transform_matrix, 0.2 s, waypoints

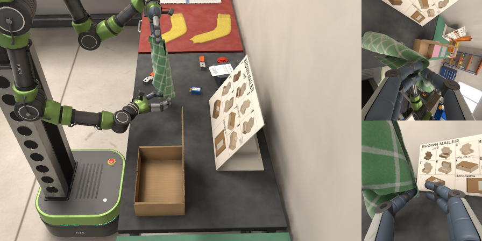R 516 -44 123, 94 34 0, 34 -94 0, 16, tips 0 -19 145, 12 15 147, -12 15 147. L 486 35 368, 13 -75 -64, 12 -63 76, 0, tips 0 5 145, 12 -6 147, -12 -2 147. Base. Camera 583 -1199 1151, -1 70 -71, 100 0 -1
right matrix: 0.004 0.338 0.941 0.516 0.000 -0.941 0.338 -0.044 1.000 -0.002 -0.004 0.123; gripper: 0.016; thumb: 0.000 -0.019 0.145; index: 0.012 0.015 0.147; middle: -0.012 0.015 0.147
left matrix: 0.984 0.119 0.131 0.486 0.177 -0.634 -0.753 0.035 -0.007 0.764 -0.645 0.368; gripper: 0.000; thumb: 0.000 0.005 0.145; index: 0.012 -0.006 0.147; middle: -0.012 -0.002 0.147
base: 0.000 0.000 0.000

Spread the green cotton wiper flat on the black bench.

right matrix: 0.015 0.338 0.941 0.518 -0.003 -0.941 0.338 -0.046 1.000 -0.008 -0.013 0.127; gripper: 0.007; thumb: 0.000 -0.014 0.146; index: 0.012 0.009 0.147; middle: -0.012 0.009 0.147
left matrix: 0.984 0.119 0.131 0.487 0.177 -0.634 -0.753 0.035 -0.006 0.764 -0.645 0.368; thumb: 0.000 -0.020 0.130; index: 0.012 0.015 0.136; middle: -0.012 0.018 0.135
base: 0.000 0.001 0.001
